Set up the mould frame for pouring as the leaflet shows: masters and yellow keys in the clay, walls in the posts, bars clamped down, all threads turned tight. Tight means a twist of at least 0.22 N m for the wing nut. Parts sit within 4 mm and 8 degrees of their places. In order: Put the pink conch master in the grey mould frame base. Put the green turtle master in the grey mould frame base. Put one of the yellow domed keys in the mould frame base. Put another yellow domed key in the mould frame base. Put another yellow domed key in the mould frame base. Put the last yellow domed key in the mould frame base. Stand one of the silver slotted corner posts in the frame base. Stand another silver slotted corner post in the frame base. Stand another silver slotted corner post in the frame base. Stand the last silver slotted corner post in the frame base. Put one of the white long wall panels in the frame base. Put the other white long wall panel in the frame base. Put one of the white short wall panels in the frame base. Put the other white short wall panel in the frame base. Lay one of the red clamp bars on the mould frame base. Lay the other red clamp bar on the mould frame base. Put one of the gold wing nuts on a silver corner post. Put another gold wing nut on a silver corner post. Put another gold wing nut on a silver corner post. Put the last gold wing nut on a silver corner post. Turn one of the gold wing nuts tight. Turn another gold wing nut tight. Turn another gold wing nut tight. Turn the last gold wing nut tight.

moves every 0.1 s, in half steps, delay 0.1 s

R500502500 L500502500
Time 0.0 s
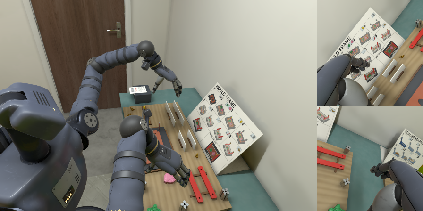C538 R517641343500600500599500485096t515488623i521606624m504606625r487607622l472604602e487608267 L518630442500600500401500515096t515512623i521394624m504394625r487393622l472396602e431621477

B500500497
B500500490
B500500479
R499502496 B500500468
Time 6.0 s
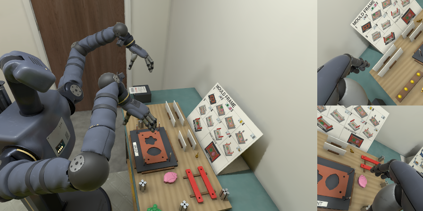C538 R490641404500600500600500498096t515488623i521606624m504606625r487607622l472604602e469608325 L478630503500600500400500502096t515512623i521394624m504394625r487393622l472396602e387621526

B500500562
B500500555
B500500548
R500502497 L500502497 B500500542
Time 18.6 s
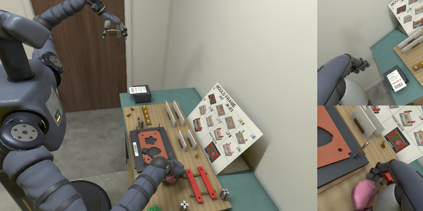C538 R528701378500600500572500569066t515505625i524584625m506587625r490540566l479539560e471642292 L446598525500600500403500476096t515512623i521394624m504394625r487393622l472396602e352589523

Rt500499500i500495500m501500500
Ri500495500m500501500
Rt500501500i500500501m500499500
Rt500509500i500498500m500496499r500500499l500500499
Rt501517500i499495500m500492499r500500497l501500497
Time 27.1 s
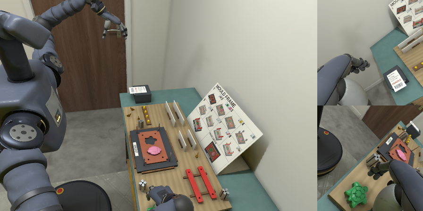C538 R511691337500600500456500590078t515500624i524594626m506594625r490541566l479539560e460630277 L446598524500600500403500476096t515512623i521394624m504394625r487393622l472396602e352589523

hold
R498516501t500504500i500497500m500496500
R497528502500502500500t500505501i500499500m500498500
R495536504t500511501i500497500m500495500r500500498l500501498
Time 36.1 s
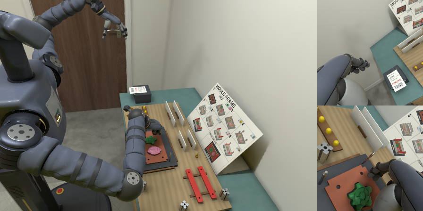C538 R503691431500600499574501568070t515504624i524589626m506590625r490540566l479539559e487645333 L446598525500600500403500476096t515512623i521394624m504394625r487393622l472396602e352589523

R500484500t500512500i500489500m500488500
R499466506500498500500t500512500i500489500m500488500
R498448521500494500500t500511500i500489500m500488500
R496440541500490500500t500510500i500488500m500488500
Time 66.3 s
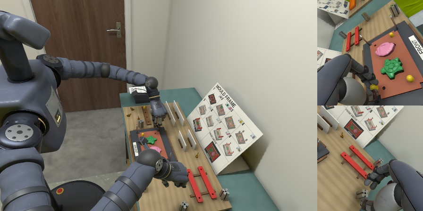C538 R524664349500600500591500542024t515527624i524566625m506567625r490540566l479540559e456621273 L510689445502600496458505591005t515465624i524446626m507445625r490457556l478459551e433646509

L501542494
L500522500
L500508500
L500502500
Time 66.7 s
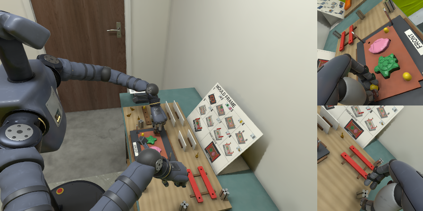C538 R524664349500600500591500542024t515527624i524566625m506567625r490540566l479540559e456621273 L510694444502600496460505591005t515465624i524446626m507445625r490457556l478459551e433648507

hold
hold
L498506501
L497510500500500497500
L499512498
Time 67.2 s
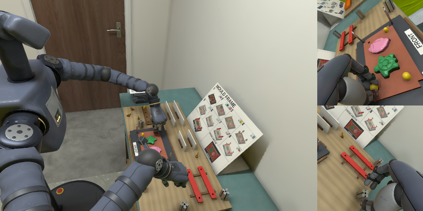C538 R524664349500600500591500542024t515527624i524566625m506567625r490540566l479540559e456621273 L510695444503600496460505591005t515465624i524446626m507445625r490457556l478459551e432649507

L500512500
L500512500
L500510500
hold
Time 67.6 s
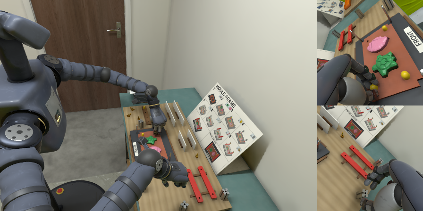C538 R524664349500600500591500542024t515527624i524566625m506567625r490540566l479540559e456621273 L510697444504600496460505591005t515465624i524446626m507445625r490457556l478459551e432650507

L498506501
hold
hold
L500502500
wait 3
Lt501491498i499506498m499505498
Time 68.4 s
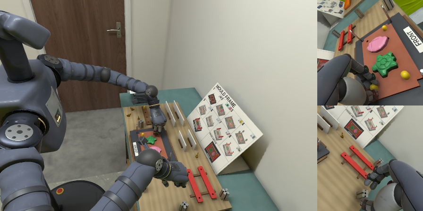C538 R524664349500600500591500542024t515527624i524566625m506567625r490540566l479540559e456621273 L510697444504600496460505591005t515465624i524446626m507445625r490457556l478459551e432650507

Lt500498500i500501500m500501500
Lt500501500i500499500m500499500
Lt500502500i500497500m500497500
Lt500503499i500496499m500496499
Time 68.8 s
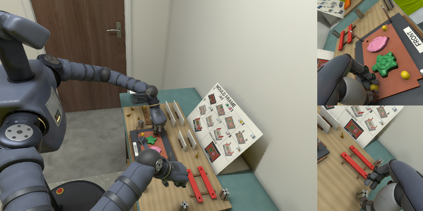C538 R524664349500600500591500542024t515527624i524566625m506567625r490540566l479540559e456621273 L510696444504600496460505591008t515467625i524445626m507443626r490457556l478459551e432650507

Lt500506499i500492499m500493499r500501501l500501501
Lt500512499i499487499m500490499r500501502l501502503
Lt500509500i499490500m500492500r500502506l501502505
Li499495500r500501504
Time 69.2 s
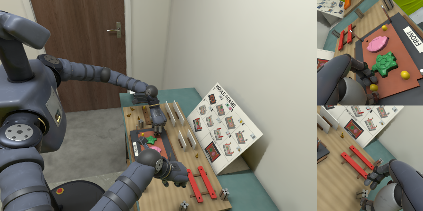C538 R524664349500600500591500542024t515527624i524566625m506567625r490540566l479540559e456621273 L510697444504600496460505591026t515475624i524434625m507434625r490458557l478460553e432650507

Lt500499500r500503504
R500494500 L500496500t500497500r500501505l500500502
R500476500 L500484500
R500454500 L500470503l500500502
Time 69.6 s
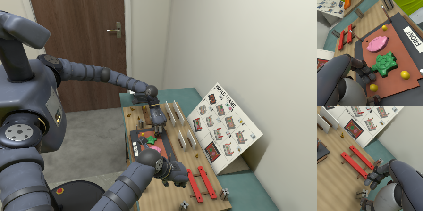C538 R524663349500600500591500542024t515527624i524566625m506567625r490540566l479540559e456621273 L510696444504600496460505591029t515476624i523432625m507432625r490461564l478461557e432649507

R500436500 L498462504
R500452500 L498456507498496501500l501500502
R500516500 L495452514500492500500
R500564500 L491452527500486500500
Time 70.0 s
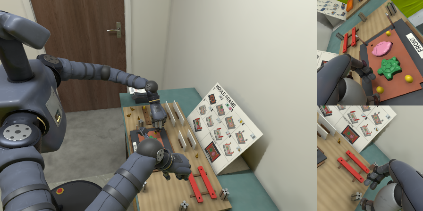C538 R524653349500600500591500542024t515527624i524566625m506567625r490540566l479540559e457620273 L509687445504600495458506590028t515475624i523432625m507432625r490460566l479461559e431645510

R500566500 L486456548500476500500
R500542500 L479464568501466502500
R498520501500500497500 L471482587500456503500
L466496601498450501500e417474553
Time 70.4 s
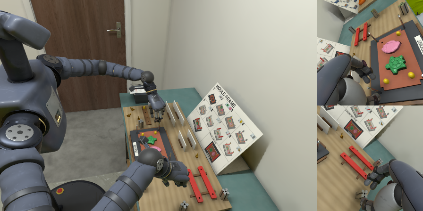C538 R524664349500600500591500542024t515527624i524566625m506567625r490540566l479540559e456622273 L506678457504600497440505580028t515475624i523432625m507432625r490460566l479461559e421641519

L467500605500448500500e413472548
L467502603501448502500e417470540
L467502603501446502500
L467506603500448500500
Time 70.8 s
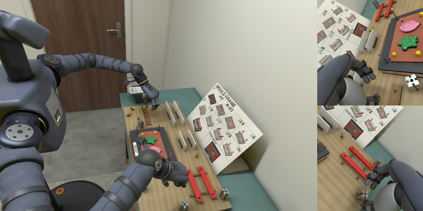C538 R524665349501600500591499542024t515527624i524566625m506567625r490540566l479540559e455622273 L499677480505600498414505551028t515475624i523432625m507432625r490460566l479461559e403635528

L469514599498450501500
L472530589500454503500
L479552566501466502500
L487566540500480500500
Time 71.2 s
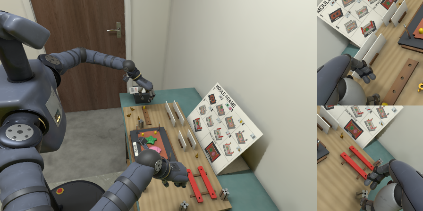C538 R524664349501600500591499542024t515527624i524566625m506567625r490540566l479540559e455622273 L492682500504600499402504517028t515475624i523432625m507432625r490460566l479461559e391631531

L496558518500490500500
L499540506
L500520500
hold
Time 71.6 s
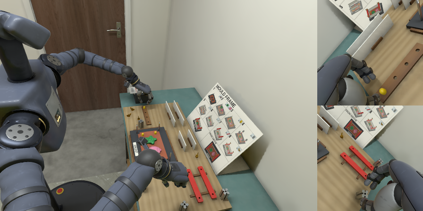C538 R524665349501600500591499542024t515527624i524566625m506567625r490540566l479540559e455622273 L491692503504600499401504510028t515475624i523432625m507432625r490460566l479461559e390634531

L499502498
hold
L500510500
L500526500t501496500i500502500m500502500
L502538499t500500501i501500500m500499500
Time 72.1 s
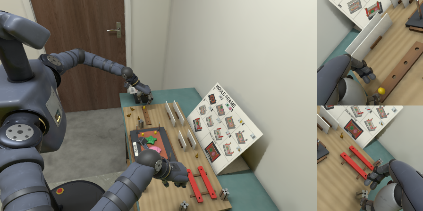C538 R524665349501600500591499542024t515527624i524566625m506567625r490540566l479540559e455622273 L491693503504600499401504511028t515475624i523432625m507432625r490460566l479461559e390635530

L502540499t501496499i500503499m500502499
L500534500t500499500i500501500m500501500
Lt500496499i500502500
L500506500t500492498i500503499m500503499r500500498l500500498
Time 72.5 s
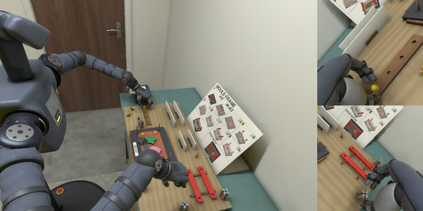C538 R524665349501600500591499542024t515527624i524566625m506567625r490540566l479540559e455622273 L492701503504600499401504511023t515471624i523434625m507433625r490460566l479461559e391637530

Lt501490498i500504499m500504499r500500497
Lt501490498i499505499l501500497
Lt501489497i499506499m500503499r500500497
Lt501488496r500500497l501499498
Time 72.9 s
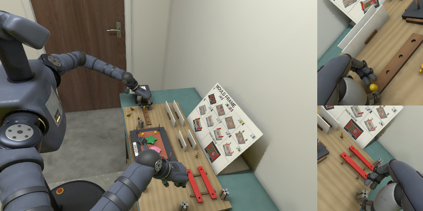C538 R524665349501600500591499542024t515527624i524566625m506567625r490540566l479540559e456622273 L491701503504600499401504510020t515470624i524433625m506437624r490460563l479461557e391637530

L501496502l500500498
L501482502t501488497r500500497l500500498
L503466500l500500498
L500462497t500495499i500504499m499502500r500499497l500499498
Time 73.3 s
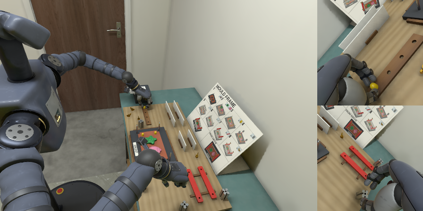C538 R524665349501600500591499542024t515527624i524566625m506567625r490540566l479540559e455622273 L492698504504600499401504510007t517460621i523439624m506439623r490460560l479461554e390636530

L499460496t498510503i501498501m500497502r500500502l500500502
L500456493t498506503i501501501m500501502r500500507l500501507
L502468493t499504503m500502502
Li500503500
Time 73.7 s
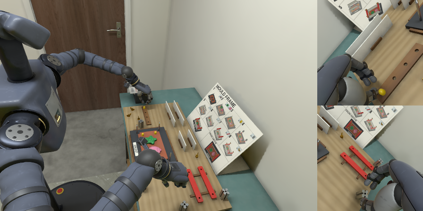C538 R524665349501600500591499542024t515527624i524566625m506567625r490540566l479540559e455622273 L492688502505600499401505511011t515465624i524439625m506438625r490460563l478461558e390633531

Lt500497500i500504500m500505500
L500502500t500496500i500504500m500505500
Lt500496500i500504500m500505500
Lt500497500i500504500m500505500
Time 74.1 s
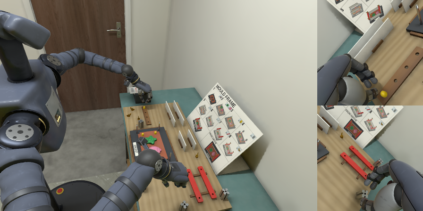C538 R524665349501600500591499542024t515527624i524566625m506567625r490540566l479540559e455622273 L492688502504600499401504511003t515462624i524444625m506444625r490460566l478461560e390633531

R500492500 L500492500t500511500i500490500m500490500
R500472500 L500474500t500514500i500487500m500486500
R498448501 L500462503
R497432500 L496462505
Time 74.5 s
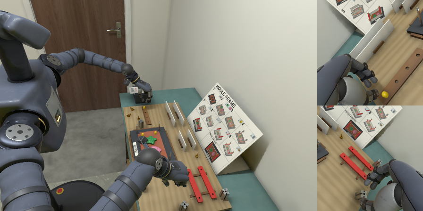C538 R524660349501600500591499542024t515527624i524566625m506567625r490540566l479540559e456621273 L492684502504600499401504511020t515471624i524435625m506435625r490460566l478461560e390632531

R497462500 L496492508
R500528500 L496540505501500502500
R503568500 L500566503
R502564499 L503556500
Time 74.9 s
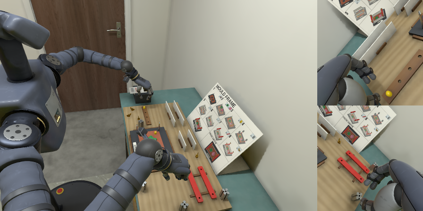C538 R524658349501600500591500543024t515527624i524566625m506567625r490540566l479540559e456621273 L491686503504600500401504511027t515474624i524432625m506432626r490460566l478461560e390633531

R502538499 L500534500
R499516498 L497516500
hold
hold
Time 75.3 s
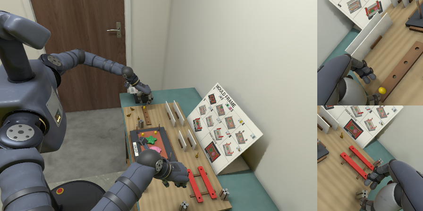C538 R524665349501600500591499542024t515527624i524566625m506567625r490540566l479540559e455622273 L491692503504600500401504511027t515474624i524432625m506432626r490460566l478461560e390634530

hold
L502520499t500497500i500501500m500502499l501500499
L502538499t500493499i499503500m500504499r500500499l501500498
L499544498t500498500i500501500m500502500r500499500l501500500
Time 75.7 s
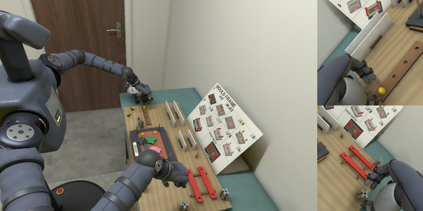C538 R524665349501600500591499542024t515527624i524566625m506567625r490540566l479540559e455622273 L491695503504600500401504511025t515473624i524433625m506433625r490460566l479461560e390636530

L500538500t500494498i500503499m500504499r500500499l500500499
L500522500t500503500i501500500m500499500r500500501l500500501
Lt500503501
L500502500i500499501m500498501
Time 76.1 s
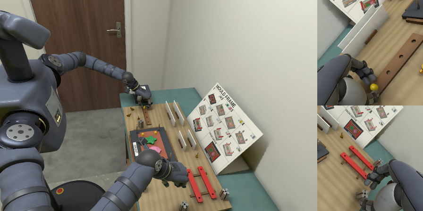C538 R524665349501600500591499542024t515527624i524566625m506567625r490540566l479540559e455622273 L492700503504600500401504511019t515469623i524435625m506436625r490460565l479461559e391638529

Lt500503501
Lt500497500i500504500m500503500
Lt500494500i500505500m500505500
Li500506500m500505500
Lt500500499i500506500m500505500
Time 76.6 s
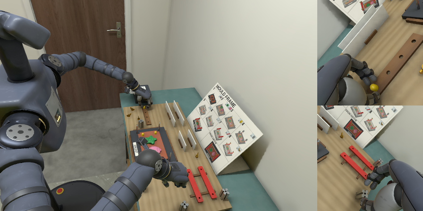C538 R524665349501600500591499542024t515527624i524566625m506567625r490540566l479540559e455622273 L491700503504600500401504511018t515470625i524438626m506438625r490460566l479461560e391638529

Lt500500499i500506500m500505500
Li500506500m500505500
L500504500i499506500m500505500
Li499506499m500505500
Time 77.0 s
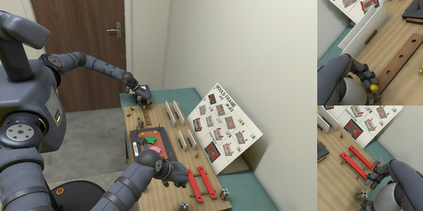C538 R524665349501600500591499542024t515527624i524566625m506567625r490540566l479540559e455622273 L492700503504600500401504511011t515470624i524444626m506444625r490460566l479461560e391638529

Li499504499m500503500
Lt500494499i499504498m500502498r500500499l500500499
Lt501489497i499506497m500503497r500500497l500500497
Lt501485496i498507497m500505497l501500497
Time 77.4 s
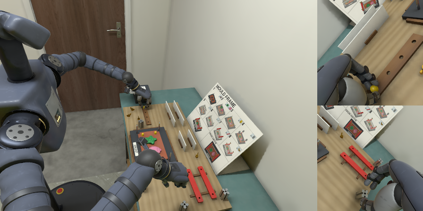C538 R524665349501600500591499542024t515527624i524566625m506567625r490540566l479540559e455622273 L492700503504600500401504511008t515470624i524447626m506447625r490460566l479461559e391638529

L498502501t501487496r500500497
L500488500t501492498i498506498m499504498r500500497l501499497
L501472502t501492498m499505498
L500462500r500500497l500500498
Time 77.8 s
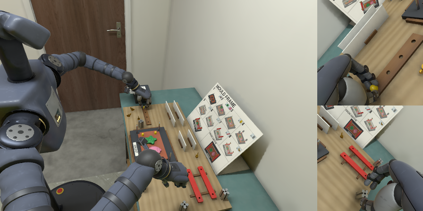C538 R524665349501600500591499542024t515527624i524566625m506567625r490540566l479540559e455622273 L492699503504600500401504511006t515468624i524447625m506446625r490460561l479460555e390637530

L500460497t501492498r500500497l500500498
L502456493
L505452486500498500500
L508450474500496500500m500503498r499499498l500499498
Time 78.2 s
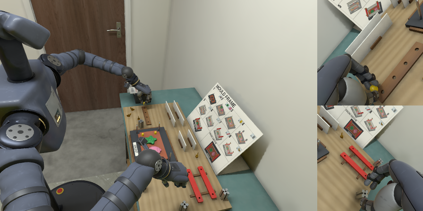C538 R524665349501600500591499542024t515527624i524566625m506567625r490540566l479540559e455622273 L492689502504600500401504510006t515468624i524448625m506447625r491460558l479460553e390634530

L513454455500494500500
L519466433500490500500e544508492
L525482413498486501500r500498499l500499499
L529494403500486500500
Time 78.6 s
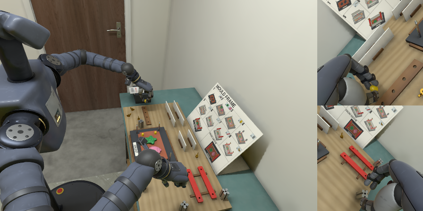C538 R524664349501600500591499542024t515527624i524566625m506567625r490540566l479540559e455622273 L495680491504600500400504504006t515468624i524448625m506447625r490459557l478459551e399636529

L530500397500486500500
L530500394500484500500
L530500394500484500500t501490497m500504498r500499500
L530500394500484500500t501491498m500503499e593528440
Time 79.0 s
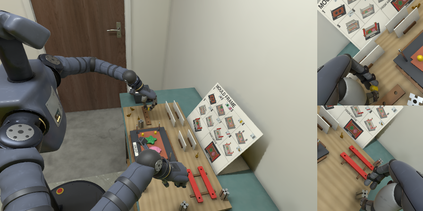C538 R524665349501600500591499542024t515527624i524566625m506567625r490540566l479540559e455622273 L501679469504600500400504493006t515468624i524448625m506447625r490458556l478458551e417646519

L530502397500484500500e592522433
L530502397503484500500e589522422
L529502395501484502500e583520414
L529502395500484500500e578510411
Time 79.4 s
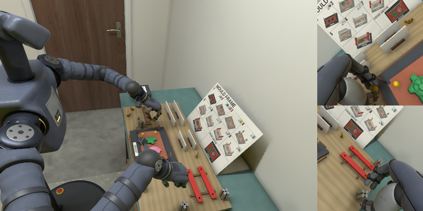C538 R524664349501600500591499542024t515527624i524566625m506567625r490540566l479540559e455622273 L508679446503600501402503481006t515468624i524448625m506446625r490457556l478458551e436651502

L529502395500484500500
L529500395502486499500
L530502397500486500500
L528512401500486500500
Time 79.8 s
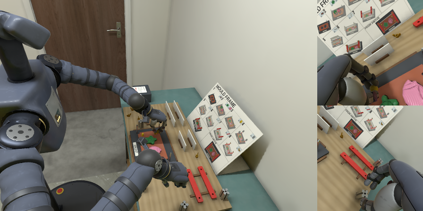C538 R524665349501600500591499542024t515527624i524566625m506567625r490540566l479540559e455622273 L514679423503600501405503469006t515468624i524448625m506446625r490457556l478458551e450652480

L526526408500486500500e535498403
L518548428500488497500t502490497m500504498e519504426
L512562453500492497500t502488497i498507498m500505498
L506560478t502487496i498508497m500506497
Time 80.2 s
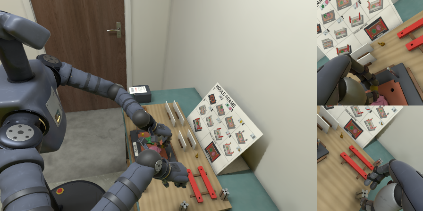C538 R524665349501600500591499542024t515527624i524566625m506567625r490540566l479540559e455622273 L519686406503600502408504460006t515468624i524447626m506446625r490457556l478458551e455654463

L502546493
L498526501m499506497
hold
hold
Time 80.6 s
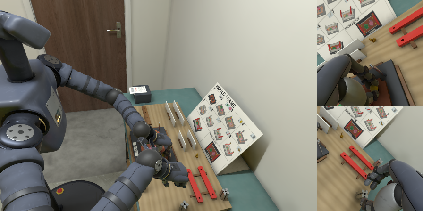C538 R524665349501600500591499542024t515527624i524566625m506567625r490540566l479540559e455622273 L520694404503600502409504460006t515468624i524448626m506446625r490457556l478458551e453656462

Lt502492498i499506498m500503499
L501502502
L503506500
L503510500503500500500m500504498
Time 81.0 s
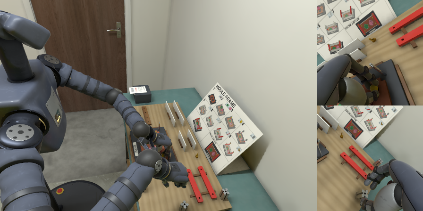C538 R524665349501600500591499542024t515527624i524566625m506567625r490540566l479540559e455622273 L520694404503600502409504460006t515468624i524448626m506446625r490457556l478458551e453656462

L503512500
L502512499
L500512500
L500510500
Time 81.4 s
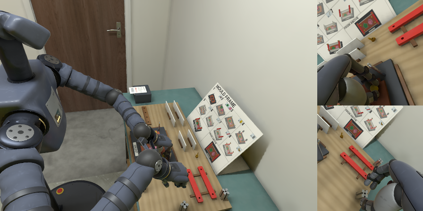C538 R524665349501600500591499542024t515527624i524566625m506567625r490540566l479540559e455622273 L520696404503600503409504460006t515468624i524448626m506446625r490457556l478458551e453657461

L500508500
Lt501490497
Lt502489497i498507497m499505498
Lt502487496i497508497
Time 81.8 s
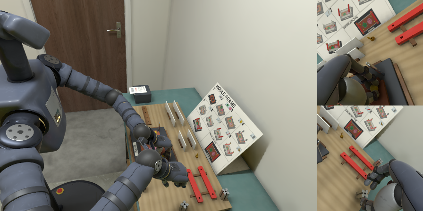C538 R524664349501600500591499542024t515527624i524566625m506567625r490540566l479540559e455622273 L520697404503600503408504460006t515468624i524448626m506446625r490457556l478458551e453657461

L500502500
hold
hold
Li498509496
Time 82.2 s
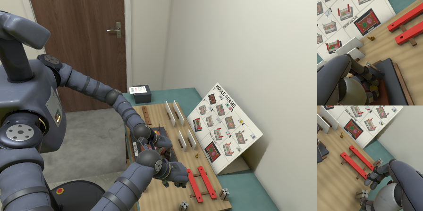C538 R524665349501600500591499542024t515527624i524566625m506567625r490540566l479540559e455622273 L520697404503600503408504460005t515467624i523447626m505446625r490457556l478458551e453657461

hold
Lt501494498i499504498m500503498
Lt500499500i500499500m500500501
Lt500501500i500498500m500498500
